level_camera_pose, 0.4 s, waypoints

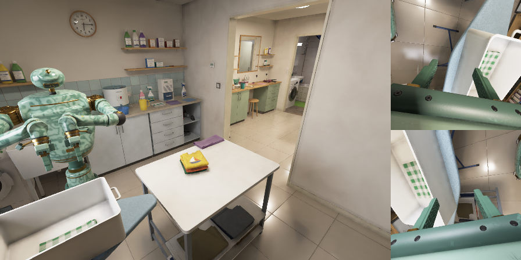R -743 518 754, 20 94 -28, -57 35 74, 70. L -637 518 836, 20 94 -29, 58 -35 -74, 70. Base. Camera 1637, -1 40 92, 100 2 0
R314630438520594472443535574070 L341630459520594471558465426070 B500500500

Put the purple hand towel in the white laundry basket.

L341630458520594471558465426070 B456512500
